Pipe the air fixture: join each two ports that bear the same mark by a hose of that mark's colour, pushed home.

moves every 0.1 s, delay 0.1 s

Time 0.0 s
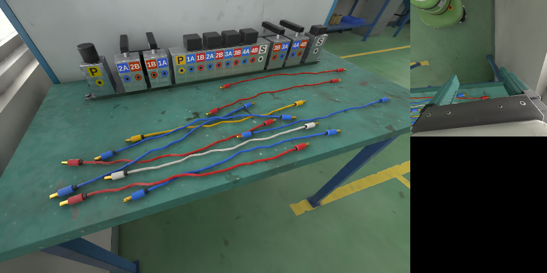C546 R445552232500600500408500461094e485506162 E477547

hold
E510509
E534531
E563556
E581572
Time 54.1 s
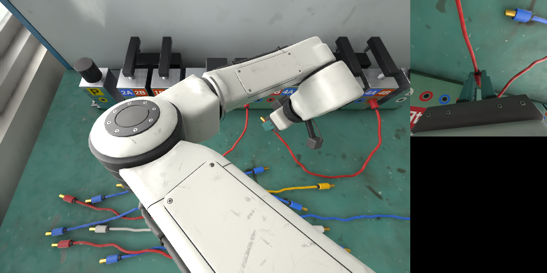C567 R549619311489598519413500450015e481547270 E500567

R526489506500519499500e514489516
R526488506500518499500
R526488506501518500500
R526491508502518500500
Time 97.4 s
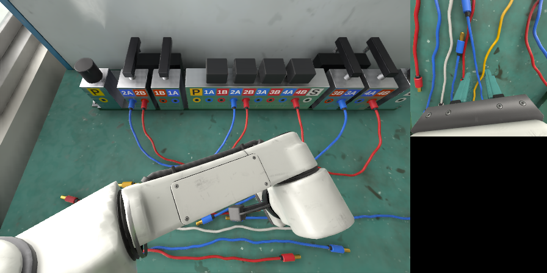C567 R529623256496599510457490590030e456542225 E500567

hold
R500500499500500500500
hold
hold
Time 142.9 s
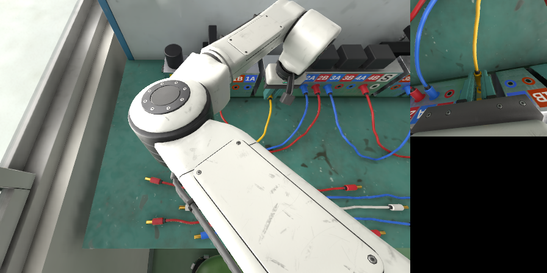C567 R550617338500599514400500500016e488549276 E500567

R500499510e504496505
R500499512502500500500
R500498515505500500500
R500498514506500500500
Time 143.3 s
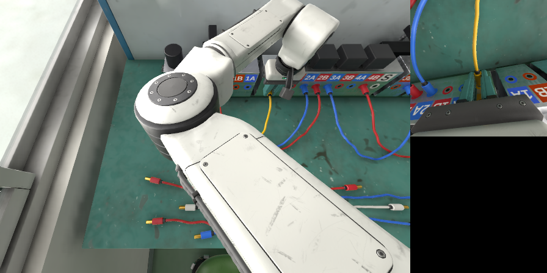C567 R550617340500599514400500500016e489548277 E500567

R500497517506500500500
R499497516506500499500
hold
hold
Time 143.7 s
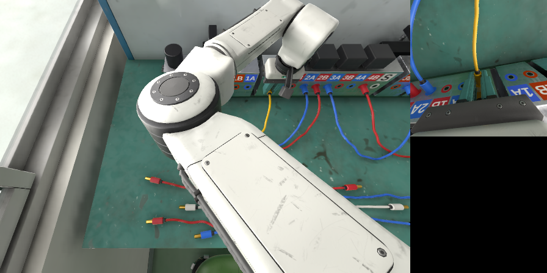C567 R550617342500599515400500500016e490548278 E500567

R500498506502500500500
R500499501500500500511
R500499500499500500500
hold
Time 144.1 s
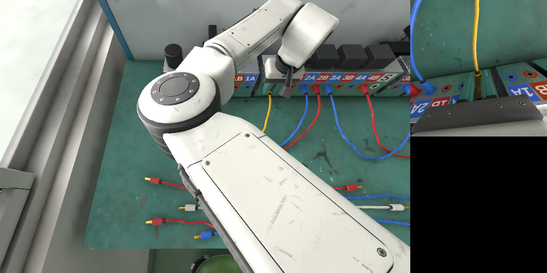C567 R550617341500599513400500500017e490548278 E500567

R500500500
hold
hold
R500497499501500500504
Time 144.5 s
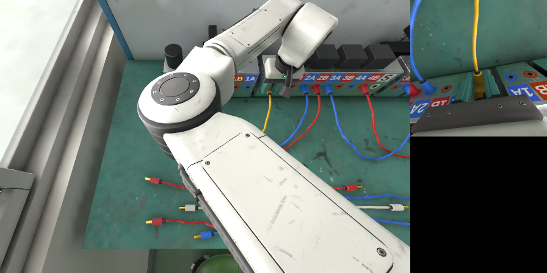C567 R550617341500599513400500500027e490548277 E500567

R501487496
R503476491500502500500e493486499
R511478480499508499500e493488498
R519487470499514499500e494493497
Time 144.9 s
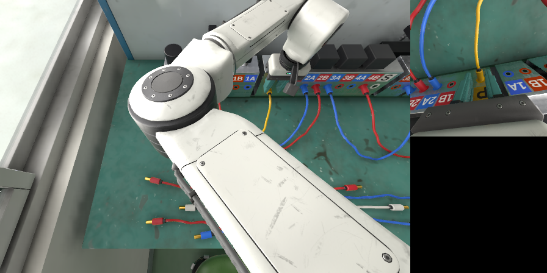C567 R553610335502599513400501508031e487545277 E500567

R524495465499518499500
R525500465499519500500
R525502465499519499500
R525503466499519499500
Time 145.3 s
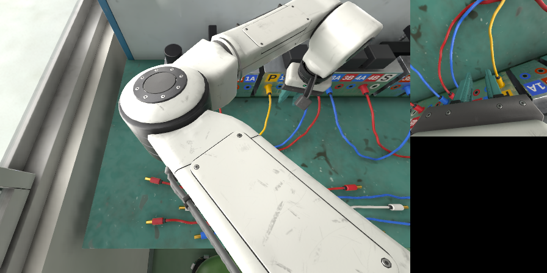C567 R562609322505599512405501531031e486545276 E500567

R524502466499519499500e503502502
R525502466500518499500e504501503
R525502466500518498500e505503503
R526502466500519498500e508504505
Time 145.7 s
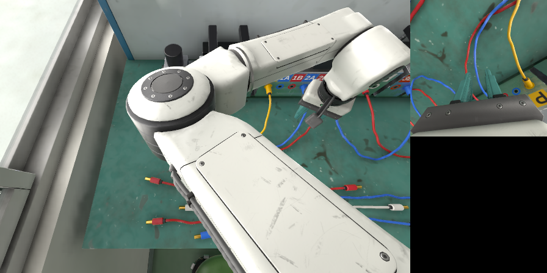C567 R572611308510599510417503555031e488547277 E500567

R525502465500519499500e508504506
R525502465501519499500e510503507
R525502466501518498500e512505507
R525502466501518498500e514505508
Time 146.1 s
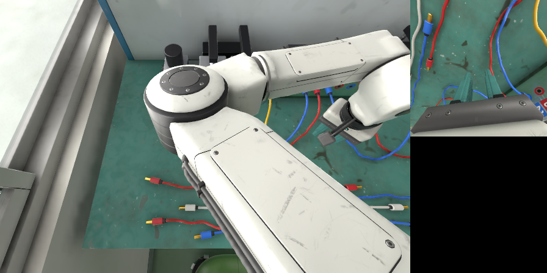C567 R583612294514599508435504576031e493548280 E500567

R525502465501518498500e516506509
R525502466502518498500e518503511
R525502466502519498500
R525502466502519498500
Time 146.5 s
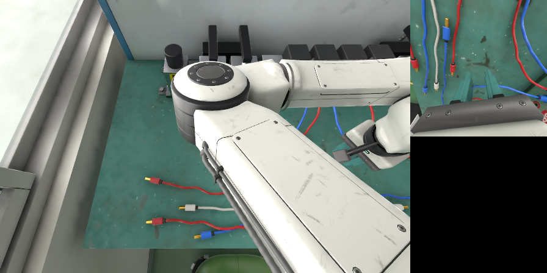C567 R594613279519598506458503591031e500550284 E500567

R525502466502518497500
R523502468502517497500
R519505474502514498500
R513508481502510499500
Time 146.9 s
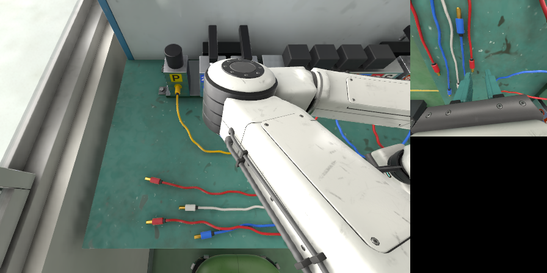C567 R603614266523597504481501598031e510553288 E500567

R507506490501505499500
hold
hold
hold
R500508500500501500497
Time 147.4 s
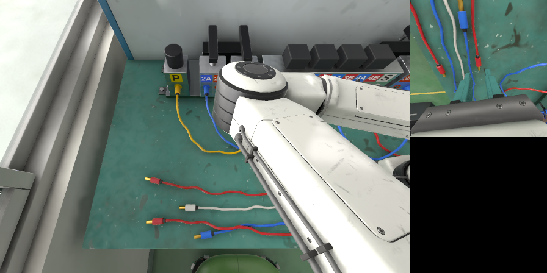C567 R605616264524597503486500599031e512554288 E500567

R501516500500503500500
R501523501500504501500
R500526501500504501500e501507498
R500526501500503500500e501507497
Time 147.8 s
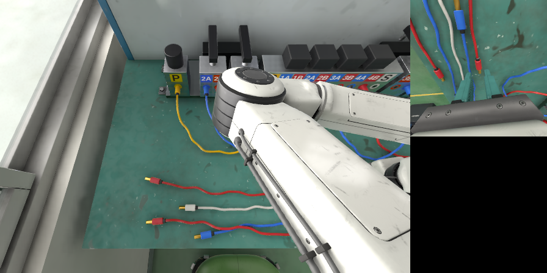C567 R605623264524597502490500599028e513558287 E500567

R500523500500502500500
R500518500500501500500
R500514500
hold
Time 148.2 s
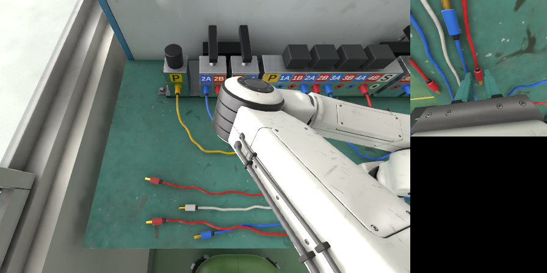C567 R605632264524597502493500600028e513561286 E500567

R500502500
R501503500500500500473
hold
hold
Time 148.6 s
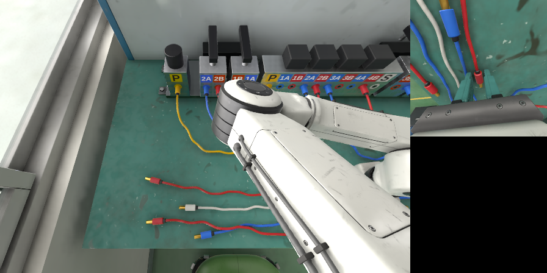C567 R605633264524597501493501600027e513561286 E500567

hold
hold
hold
R499492501
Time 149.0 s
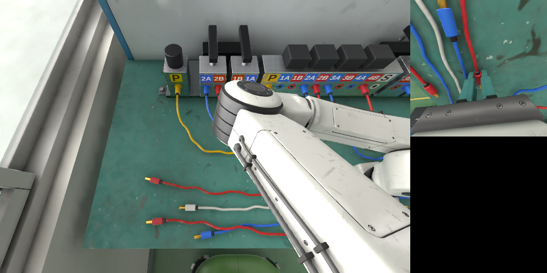C567 R605633264524597501493500600015e513561286 E500567

R499480502500499500500
R495474509500494501500
R490478518499488502500
R486485526499483502500
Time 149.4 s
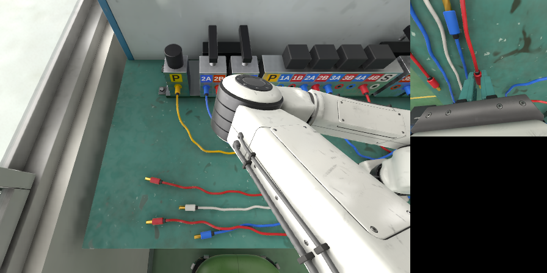C567 R604626267523597503487500599015e510557286 E500567

R485489528499481502500
R485491528499481502500
R485492529499482502500e488492497
R485492529500482502500
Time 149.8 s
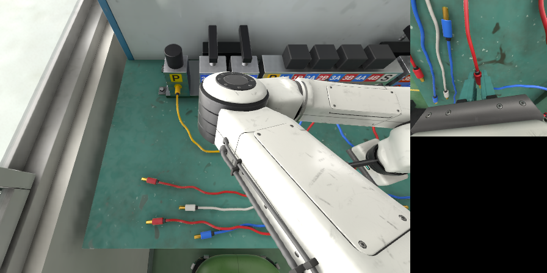C567 R598621278519598506461502592015e504555284 E500567

R484492528500481502500
R485492528500481501500
R485492528500482501500
R485492528500482501500
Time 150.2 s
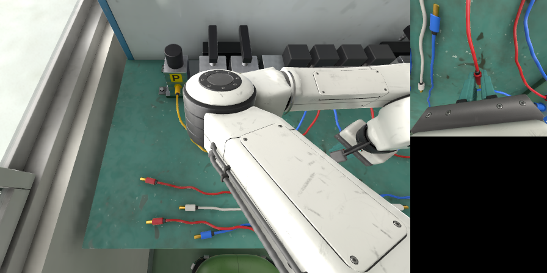C567 R591618291515598511438501578015e500553283 E500567

R485492528501481501500e493494498
R485492528501481501500e494494499
R485492528501482501500e494495499
R485492528501482500500e495496498
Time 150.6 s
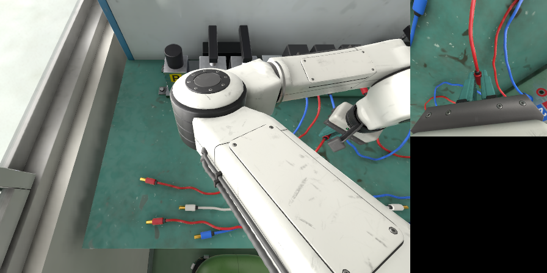C567 R585615302510598515419500559015e497551282 E500567

R485491528502481500500
R485492528502481500500
R485492528502482500500
R485492528502482499500
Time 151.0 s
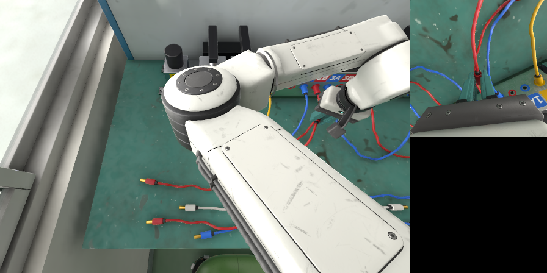C567 R578611314505598519406499534015e495550281 E500567

R485492529502481499500
R486498530503482499500e500498501
R487508532503484499500e503501502
R490516528502488499500
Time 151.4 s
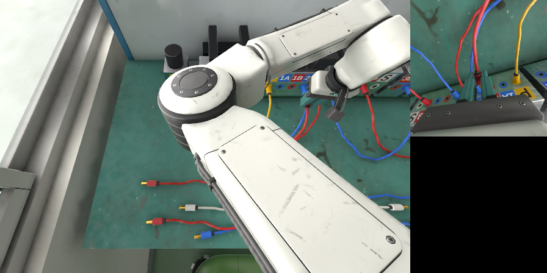C567 R572610327501597523400499509015e495550281 E500567

R495520520501493500500
R498517511
hold
R500502500
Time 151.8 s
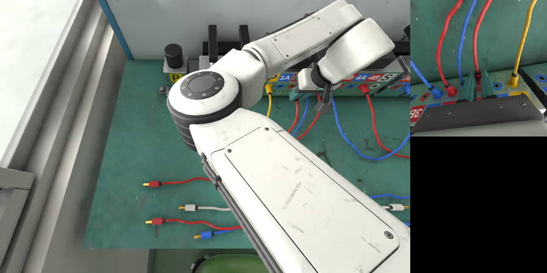C567 R570617334499597524400500499015e498553281 E500567

hold
hold
R500499502
R500499505500500499500
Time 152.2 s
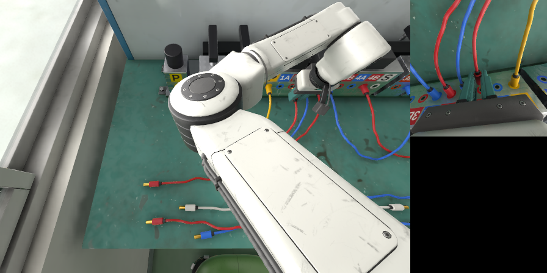C567 R570617335500597524400500500015e498553281 E500567

R500499508
R500499509
R501499509
R500499510
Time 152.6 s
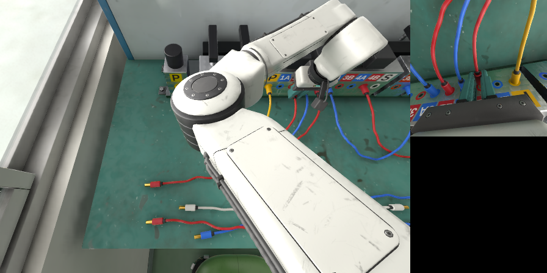C567 R570617338500597524400500500015e499553282 E500567

R500498512502500500500
R500498515505500500500
R500497514506500500500
R500496517506500500500
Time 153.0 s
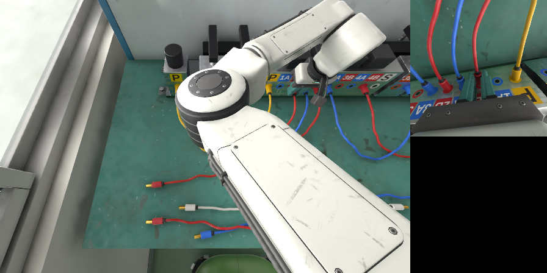C567 R570617341500597525400500500015e500553283 E500567

R500496516506500500500
R500496512e499495501
Re498495500
hold
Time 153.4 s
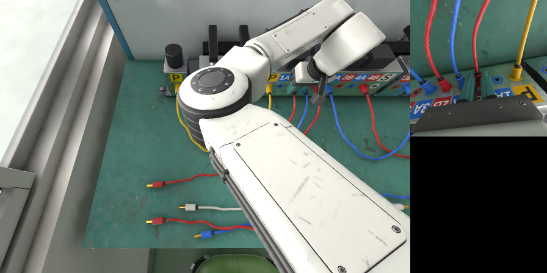C567 R570617341499597525400499500015e501552284 E500567

hold
R500497506503500499500
R500498500500501499512
R500499499500501499500
hold
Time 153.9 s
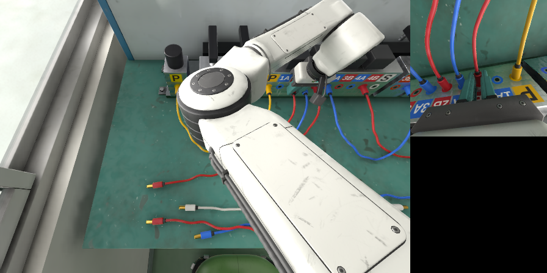C567 R570617341500597523400500500015e500553283 E500567

R500499500501500500500
hold
hold
R500498499500500500503
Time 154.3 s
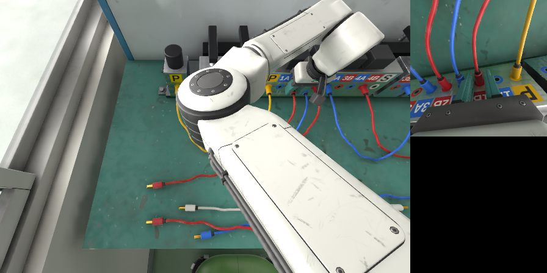C567 R570617341500597524400500500027e500553283 E500567

R499487496
R496477491500498499500
R483479483499492499500e480491491
R468489476498486498500e471498481
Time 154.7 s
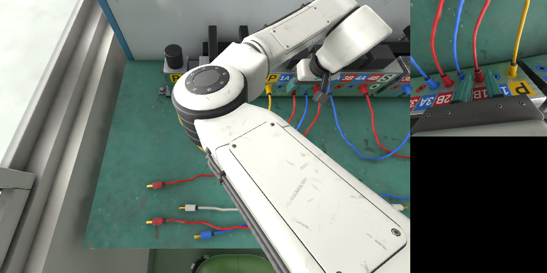C567 R569611338500597524400501498030e496550281 E500567

R460498472497483498500e466504473
R459504472497482497500e467508469
R459506472497481498500e469510467
R458506472497481498500e471508466
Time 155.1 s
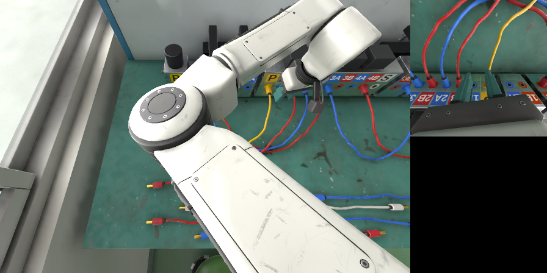C567 R552611327498598520404504473030e482553269 E500567

R458506472497482498500
R458505473497482498500
R459505472498481499500
R459506472498481499500e478505460
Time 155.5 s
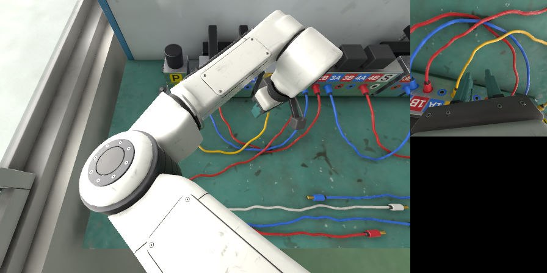C567 R534613316496599516415505448030e471556252 E500567

R458506472498482499500
R458505473498482499500
R459505473498481500500
R458505473498481500500e487501458
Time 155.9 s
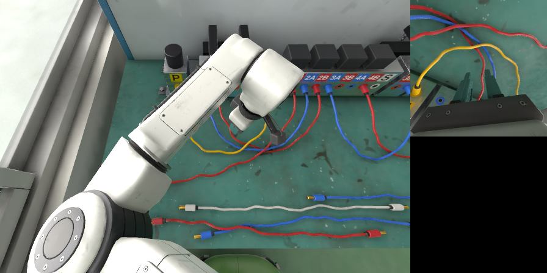C567 R515615302493599512435505424030e463558234 E500567

R458506472498481500500e489500457
R458506472498482500500e492501457
R459505472498482500500e494501458
R458505473498481500500e496500459
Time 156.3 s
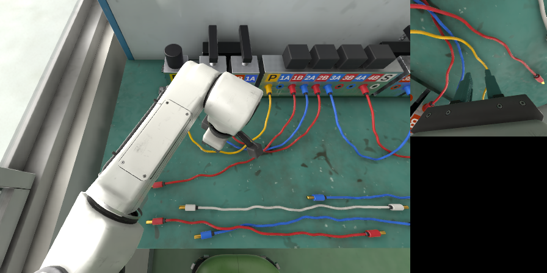C567 R499618292491599508454503411030e459559216 E500567

R458505473499481501500e498500460
R459506472499481501500e500499462
R459506472499482501500
R458505473499482501500
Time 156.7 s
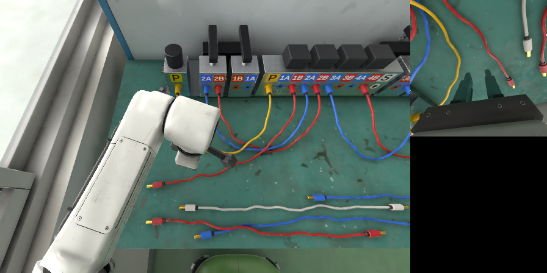C567 R482620281489599503481501402030e459558199 E500567

R459505473499482502500
R461505474499482502500
R469507479499486501500
R478509485500490501500e503499487
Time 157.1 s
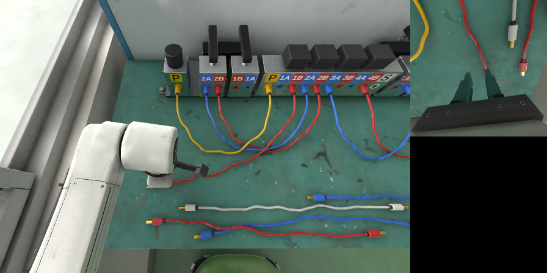C567 R465623270487599499506500400030e461559187 E500567

R489507493500495501500e501499494
hold
R500500500
hold
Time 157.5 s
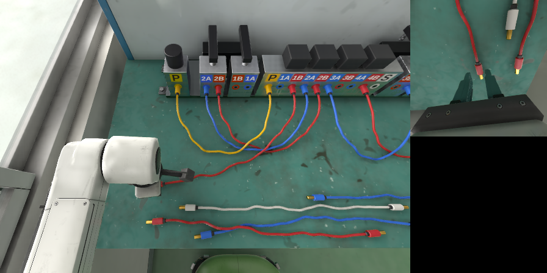C567 R460625267486599498513500401030e462559186 E500567

hold
R502509499500499500500
R503519498
R502521498500499500500
R501517499
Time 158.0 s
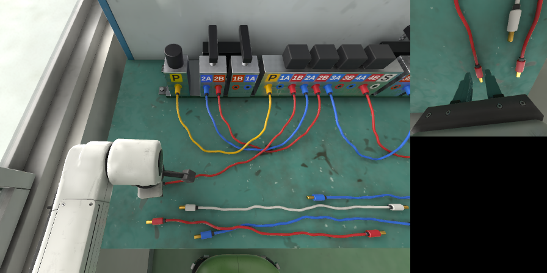C567 R461630266486599498514500401030e463562185 E500567

R501510500
hold
hold
R500499500500500500470
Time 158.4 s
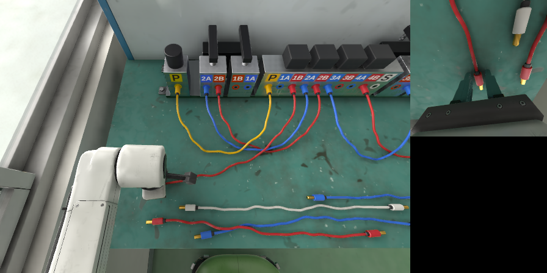C567 R461634266486599498514500401030e464564185 E500567

hold
hold
R500500499
hold
hold
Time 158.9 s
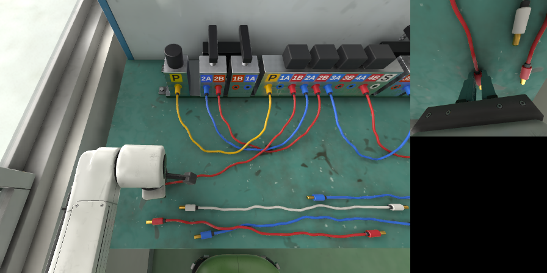C567 R461633266486599498514500401016e464564185 E500567

R500498500
R502486502500501500500
R505475505500504499500
R512475512499510499500e491486512
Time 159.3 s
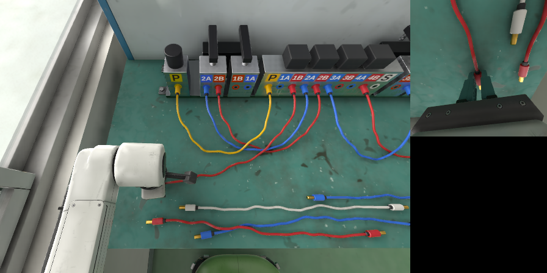C567 R462628267487599498512500401016e463562186 E500567

R519483520499515498500e490488521
R524489525499519498500
R524491525500519498500
R524492525500519499500
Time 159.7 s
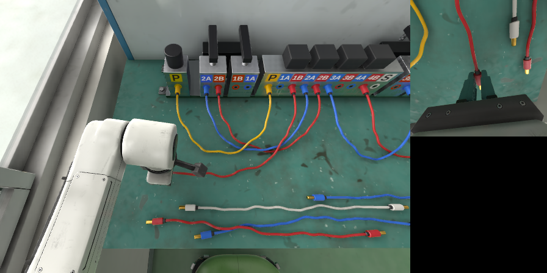C567 R471623276489599500487499401016e459558196 E500567

R524492525500519499500
R525493525500520499500
R524493524500520499500e497493528
R524492524501519499500e498492528
